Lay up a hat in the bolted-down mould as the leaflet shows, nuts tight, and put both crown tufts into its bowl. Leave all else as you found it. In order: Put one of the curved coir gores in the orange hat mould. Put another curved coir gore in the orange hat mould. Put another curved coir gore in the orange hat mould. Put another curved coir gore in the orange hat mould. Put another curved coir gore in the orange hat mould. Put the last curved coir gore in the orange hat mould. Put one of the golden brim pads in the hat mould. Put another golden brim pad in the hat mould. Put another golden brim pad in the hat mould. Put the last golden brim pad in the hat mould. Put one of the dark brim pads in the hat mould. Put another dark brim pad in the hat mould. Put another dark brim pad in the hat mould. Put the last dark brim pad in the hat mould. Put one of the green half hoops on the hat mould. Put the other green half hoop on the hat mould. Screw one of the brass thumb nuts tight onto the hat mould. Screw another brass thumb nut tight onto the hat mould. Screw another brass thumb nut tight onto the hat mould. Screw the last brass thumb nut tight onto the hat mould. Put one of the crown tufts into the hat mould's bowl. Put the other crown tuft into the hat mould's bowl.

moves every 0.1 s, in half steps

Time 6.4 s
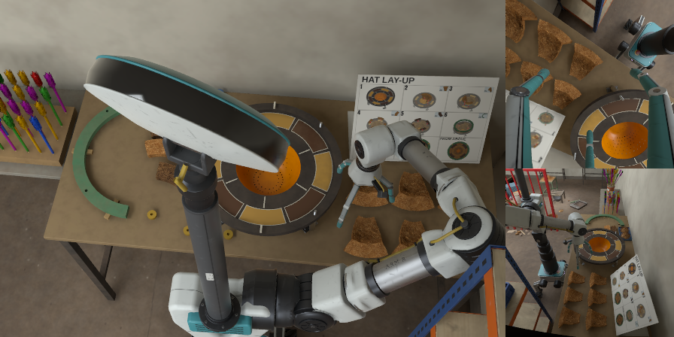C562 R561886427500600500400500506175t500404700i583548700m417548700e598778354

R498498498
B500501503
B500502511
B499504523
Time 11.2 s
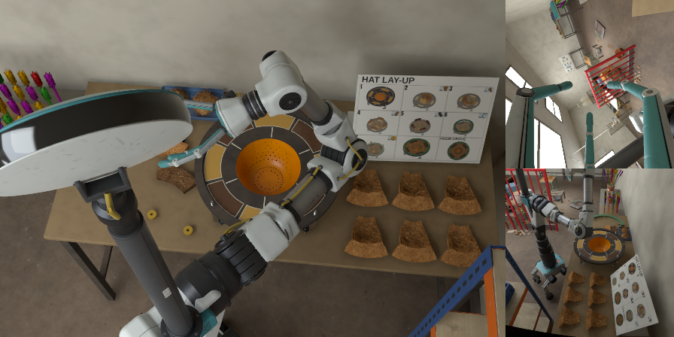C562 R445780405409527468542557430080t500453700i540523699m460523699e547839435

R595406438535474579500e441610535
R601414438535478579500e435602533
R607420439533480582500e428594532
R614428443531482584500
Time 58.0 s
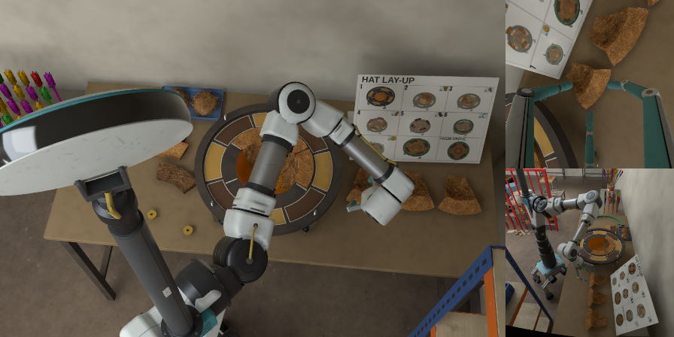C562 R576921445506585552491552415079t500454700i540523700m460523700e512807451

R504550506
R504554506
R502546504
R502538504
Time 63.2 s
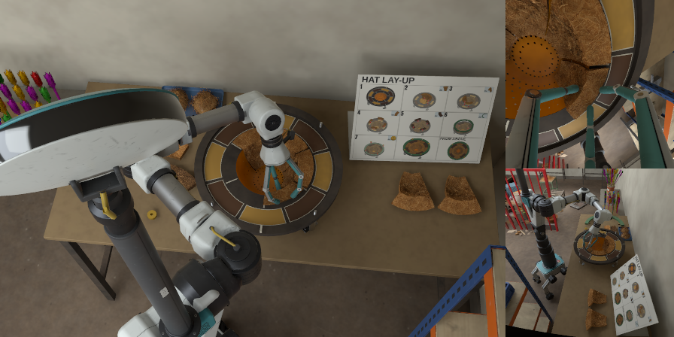C562 R511911441516592465538461416046t500468699i523515699m476515699e415838434

Rt500499500i501501500m499501500
Rt500499500i502502500m497502500
Rt500499500i503502500m497502500
R502500496t500498500i504502500m496502500
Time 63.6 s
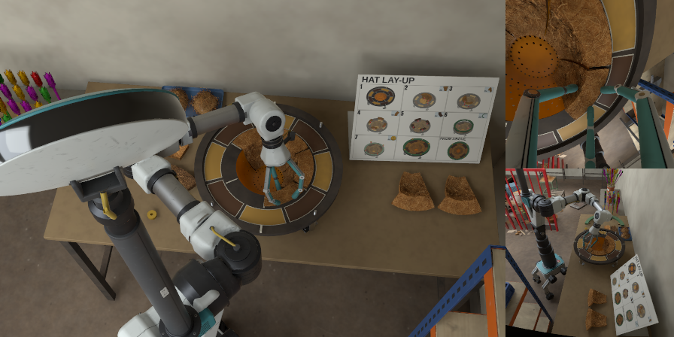C562 R511911441516592465538461416051t500466700i525517699m475517699e415839434

Rt500495500i507503500m493503500
Rt500490500i513505501m487506501
Ri513504501m487505501
Rt500497500i506502500m493503501
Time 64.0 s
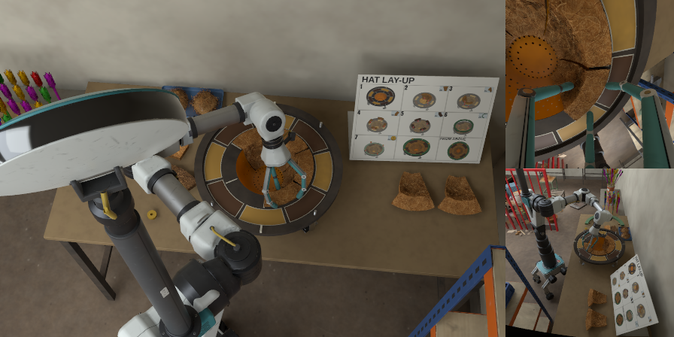C562 R511911441516592465538461416076t500456700i538522700m461522700e416839434

Rt500501500i500499500m500499500
R500496496
R501494492m502499500
R501494490
R503494490
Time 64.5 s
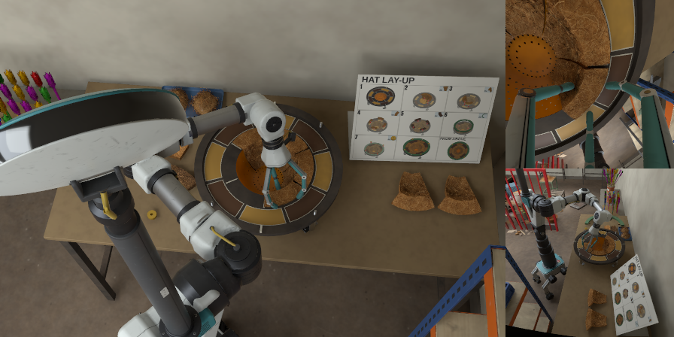C562 R511911440516592465538461416073t500457700i537521700m463521700e415839434

R503494492
R503494492
R503494490
R503494490
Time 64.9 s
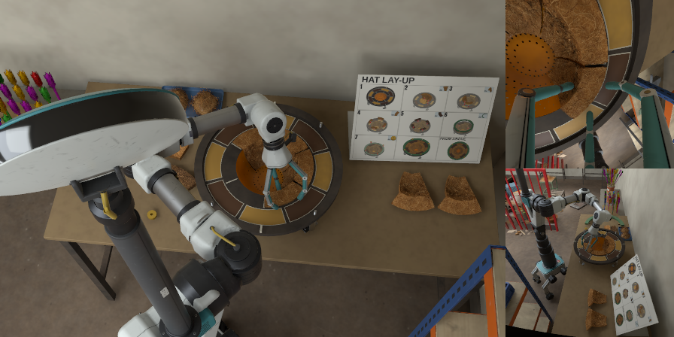C562 R512910439516592465538461416073t500456700i537521700m463521700e416839434

hold
Rt500502500
Rt500503500
Rt500504500
hold
Rt500505499
R498488498e504490504
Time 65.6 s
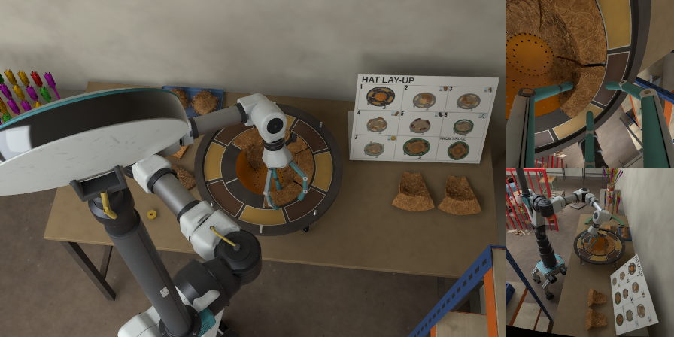C562 R512910439516592465538461416074t500456700i537521700m463521700e416839434

R496474504t500506499
R508456505504500500500t500501500i503502500m497502500
R532442503510504499500t500498500
R572444496520508500500t500495500
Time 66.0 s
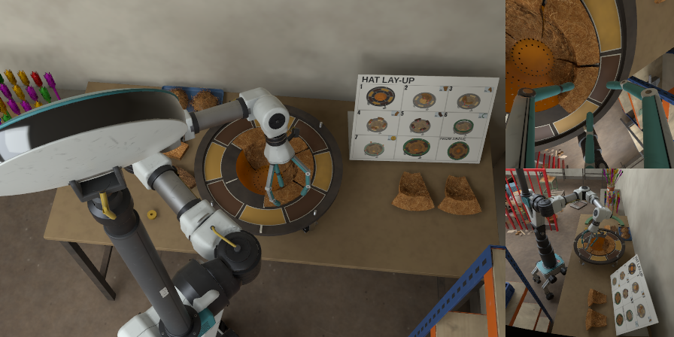C562 R515903440516593468537464414077t500457699i539523700m460523700e417835435

R616462493530514500500t500496500e596450570
R650482488538518499500e637442585
R665494487542520501500
R669496486544520500500
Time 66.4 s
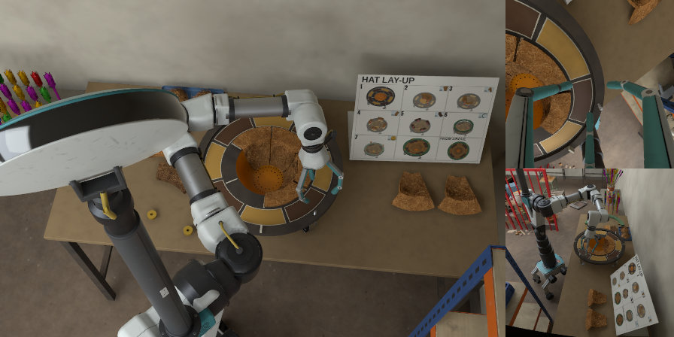C562 R539900441512598487527484405079t500454699i540523700m460523700e437825448

R669498486544520502500
R669504486544520502500
R669510484545520504500
R669520484545522504500
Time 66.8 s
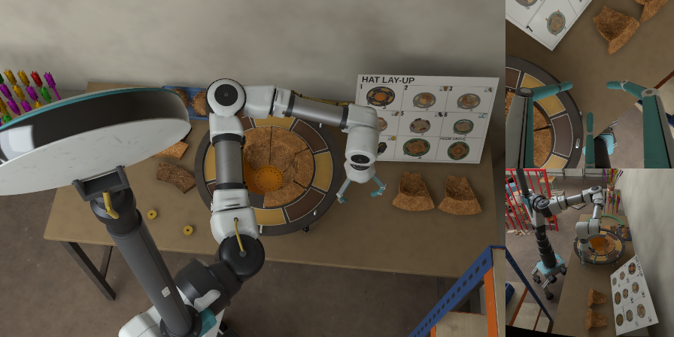C562 R568902441509599511516510402079t500454699i540523700m460523700e472815457

R665530485545522506500
R661544483545522508500
R655560483545520510500
R639572487543518511500
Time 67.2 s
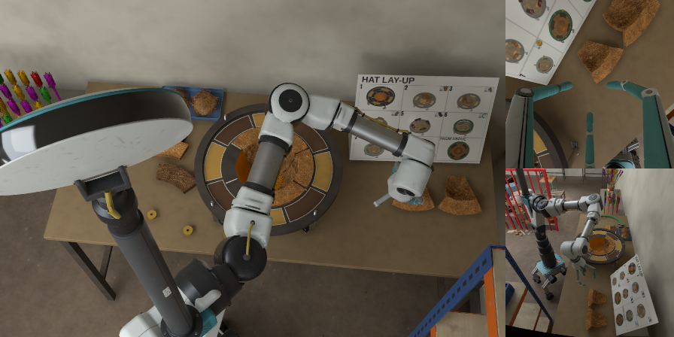C562 R596910441506593535502535406079t500454699i540523700m460523700e510813453

R621572488537516509500
R592560493531514508500
R562540493520510504500
R536522495514506503500
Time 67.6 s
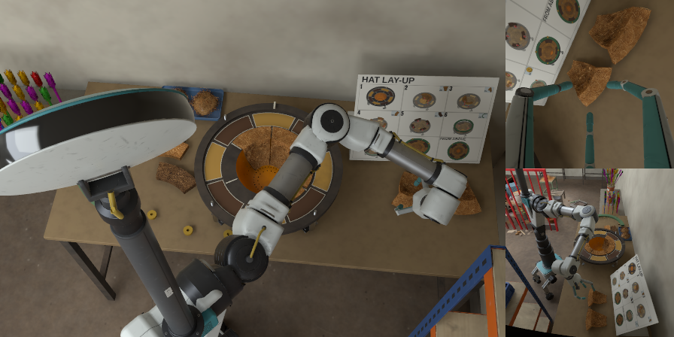C562 R611919441504587550493550414079t500454699i540523700m460523700e533820444

R516508497
hold
hold
hold
hold
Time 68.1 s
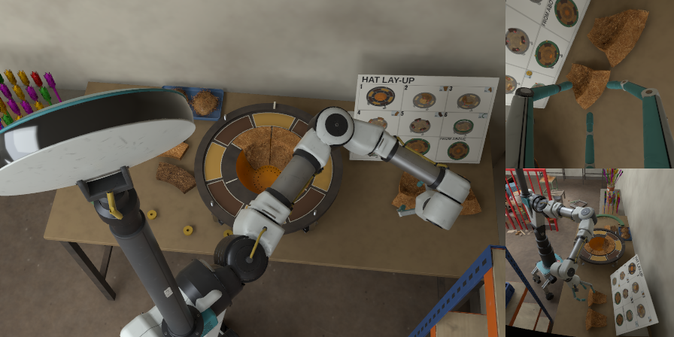C562 R613920441504586551492552415079t500454699i540523700m460523700e536822442

hold
hold
R498498500
hold
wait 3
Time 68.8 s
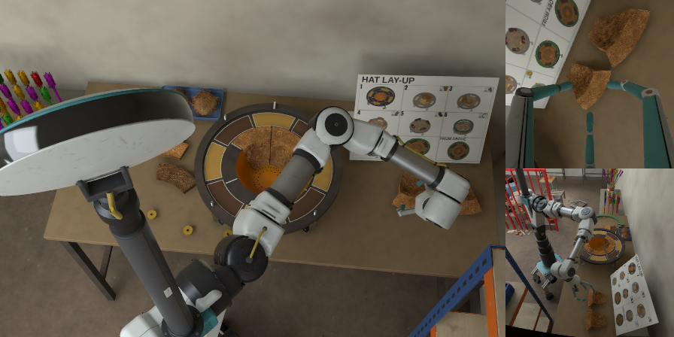C562 R612920441504586551492552415079t500454699i540523700m460523700e536822442

R500516500
R498534502500502500500
R498550504
R497554506500502498500
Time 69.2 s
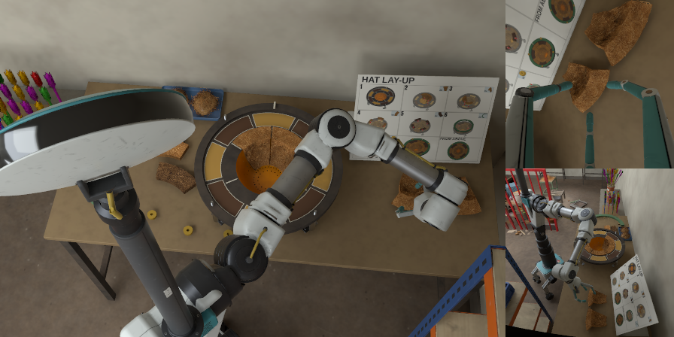C562 R612926442505586551492552415079t500454699i540523700m460523700e537823442

R496546504500502498500
R496538504
R498530504
R498524502t500503500i497499500m502498500
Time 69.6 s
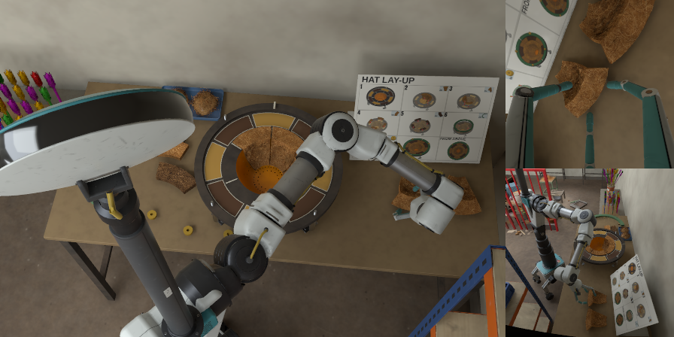C562 R612933443506586551491552415079t500454699i540523700m460523700e539824441

R500518500t500508500i493496500m507496500
R500510498t500512500i489494500m510494500
Rt500512500i489494500m511495500
Rt500501500i489494500m511495500
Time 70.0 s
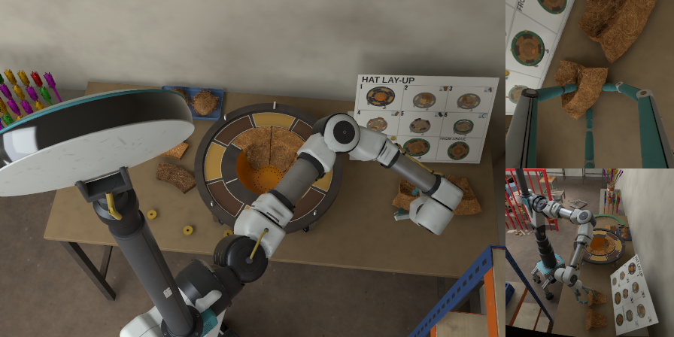C562 R612935443506586551492552415059t500463700i530517700m469517700e540825440

R498502498t500502499i498499499m503499499
Rt500506499i496497499m504498499
Ri496498498m504498498
Rt500506499m504498499
hold
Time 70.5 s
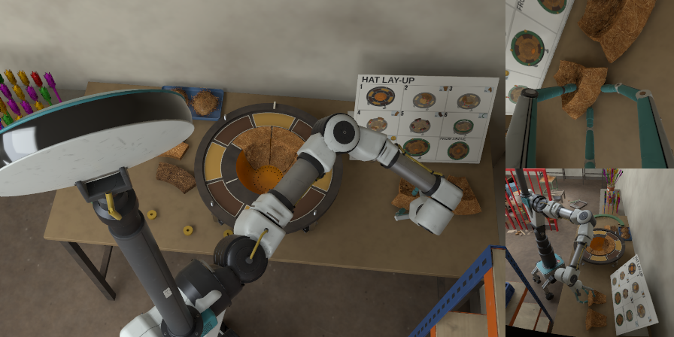C562 R612935444506586551492552415054t500463699i527516699m473516698e540825440

hold
R498476498
R494452498
R480432500496502502500t500506500i497497500m503497500
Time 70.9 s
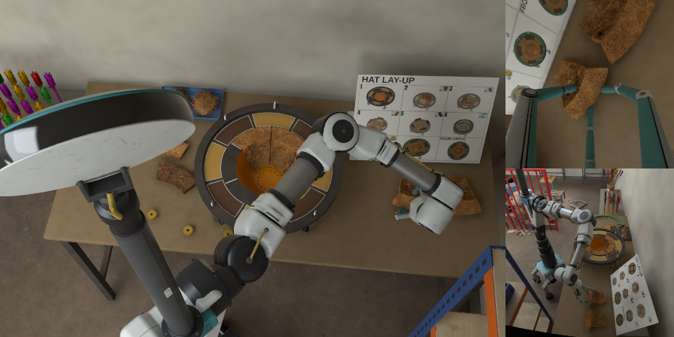C562 R612933444506586551491552415052t500464699i526516698m473517698e538824441

R458424501493504507500
R424422504485508511500
R394420509479510514500
R373416512475512516500
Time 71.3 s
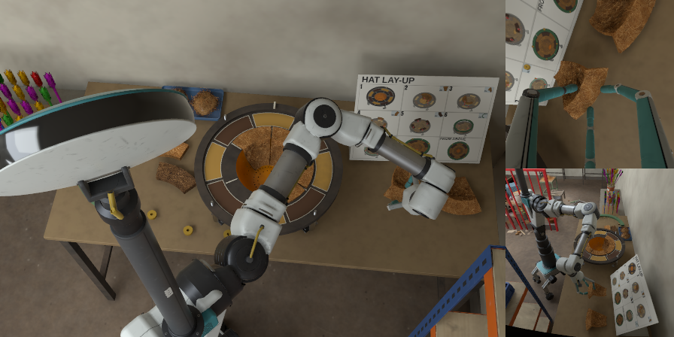C562 R602920444503589545486545412051t500465699i526516699m474517699e525816447

R362414511473514516500
R360414511471514516500e352452536
R358416512469516517500
R358416512469516517500i496497499m503497499
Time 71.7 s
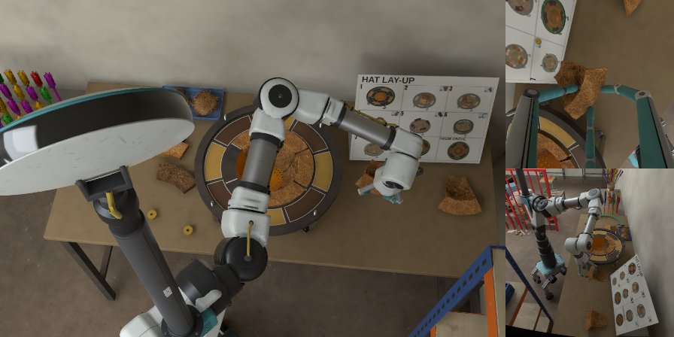C562 R578906445499596530474528408051t500466699i526516699m474516699e499807454

R360418511469516517500
R360418511471516516500
R360420511471516516500
R358424512469516515500
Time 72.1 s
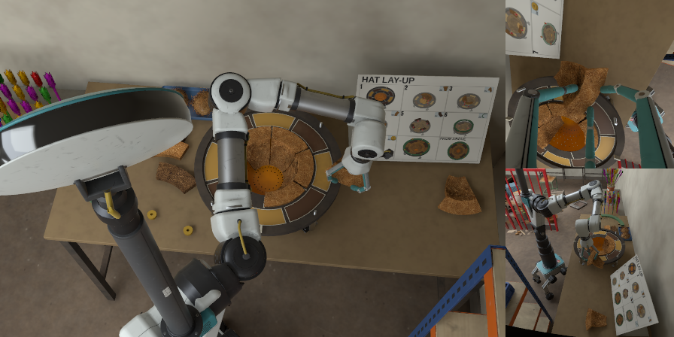C562 R553893447492599513464509407050t500466699i525516699m474516699e472804454

R356430512469516515500
R352440512467516513500e371514470
R349450512467516513500e375516464
R345468513467516511500t500506499i496496499m504496499
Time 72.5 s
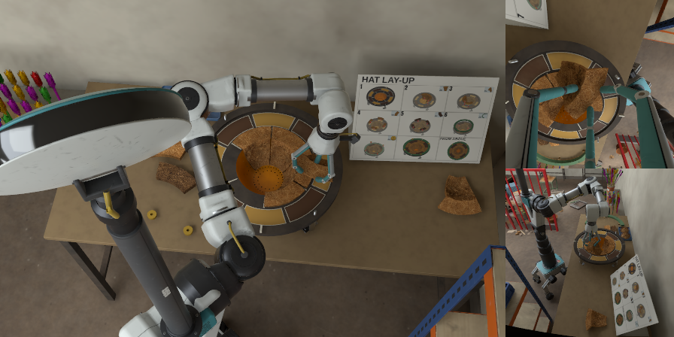C562 R527882448486599495455489411050t500466699i525516699m474516699e447806449

R343488513467516511500e392516453
R342512511467516511500e399510448
R348530510469516509500e414520451
R368544503472514506500e427536462
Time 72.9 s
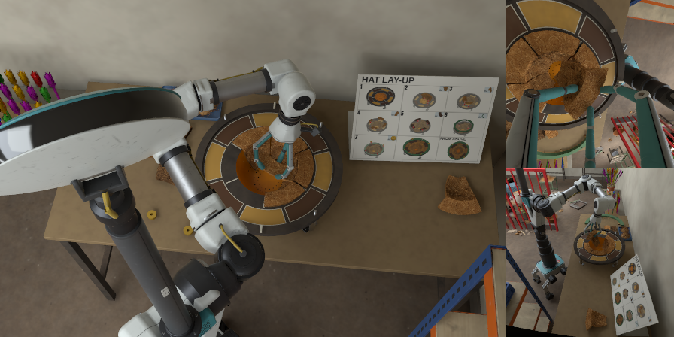C562 R500883449480595478448470420049t500467699i524516699m475516699e428809439

R391558497478512506500e441548471
R423570488486508503500e456548479
R450578480
R470570478
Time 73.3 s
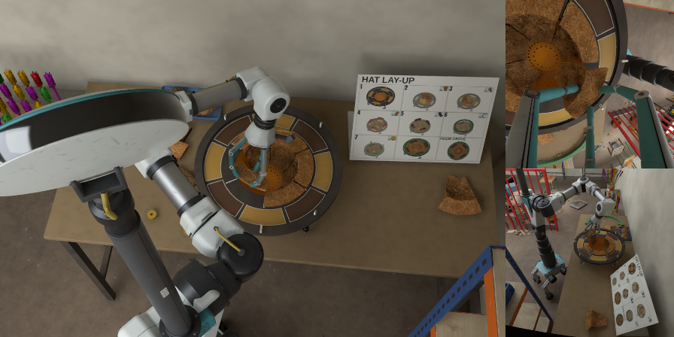C562 R484894447477592469444461427048t500467699i524516699m475516699e418817434

R482552481500500502500
R493530487
hold
hold
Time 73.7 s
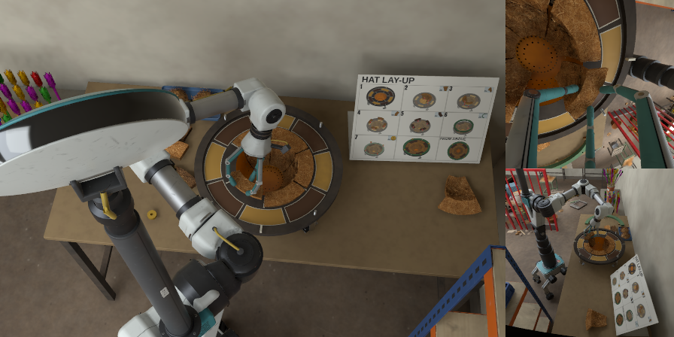C562 R482901445476592469445461427047t500467699i524516699m475516699e417821433

hold
R500498498
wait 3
R500498496
hold
hold
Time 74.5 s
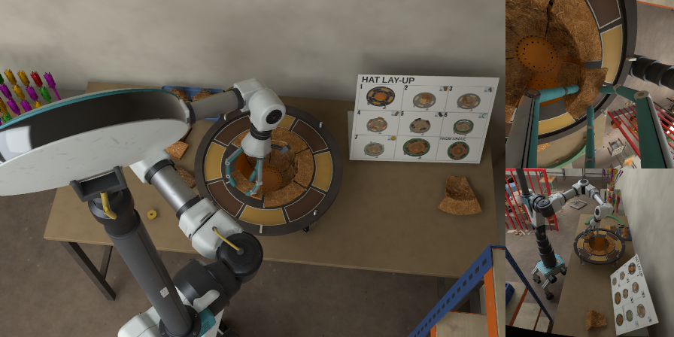C562 R482902445476592469445461427047t500468699i524515699m476515699e416821433

R502512494
R501526492
R501538492
R500540494
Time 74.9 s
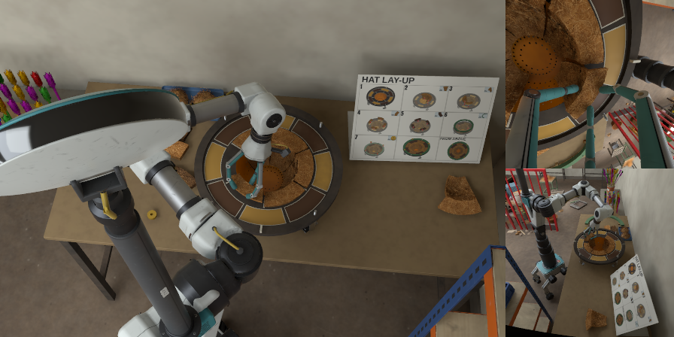C562 R482906444476592469445461427046t500468699i523515699m476515699e417824434

R500536496500498500500
R502528494500496500500t500503500i498498500m502498500e504514506
R502518494t500501500i499500500m501500500
Rt500499500i501501500m499501500
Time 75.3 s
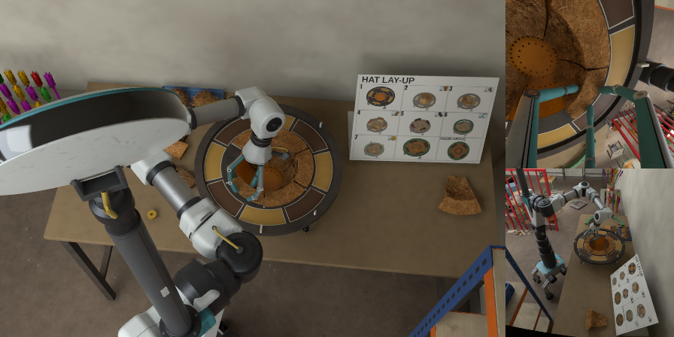C562 R483911444477592469446461425046t500466699i522515699m477515699e417826434

Ri502502500m498502500
Rt500499500i503501500m497502500
Rt500499500i503501500m497502500
Rt500495500i508504500m493503500
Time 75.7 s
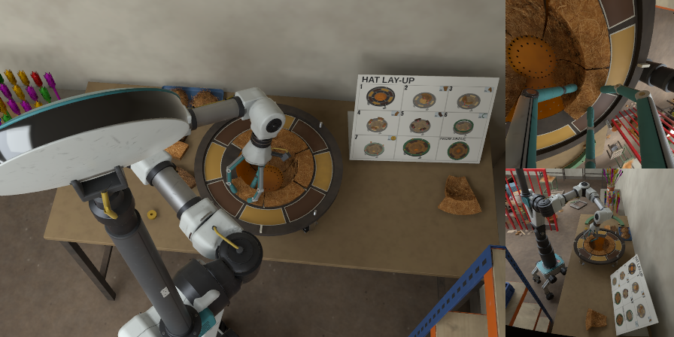C562 R483911444477592468446461426053t500464699i526517699m473517699e417827434

Rt500490500i512506500m491504500
Rt500490501i510504501m492503501
R500498498t500497501m495502501
Rt500502500
R498496496
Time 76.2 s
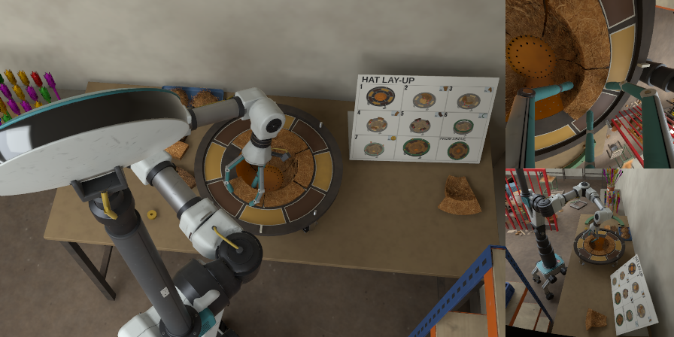C562 R482911444477592468446461426073t500456700i537521700m464521700e417827434

R497496492
R495494490
R495494490
R495494492
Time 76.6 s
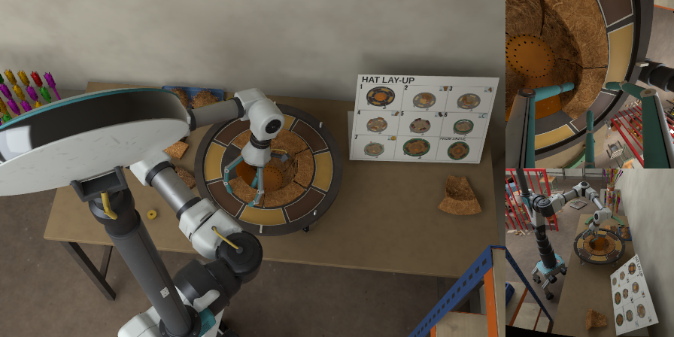C562 R482911443477592468446461426072t500457699i537521700m464521700e416826434

R495494492
R495494492t500501500
R495494490
R495496492
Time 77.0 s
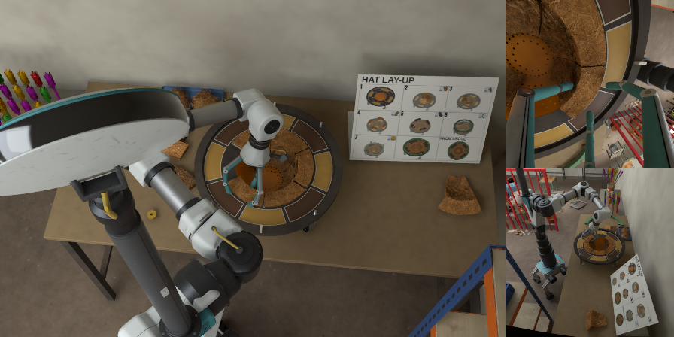C562 R481910442477592468446461426073t500455700i537521700m464521700e415826433

Rt500504500
hold
Rt500506500
hold
Rt500507500
R500490498t500507499
R502476502t500508499
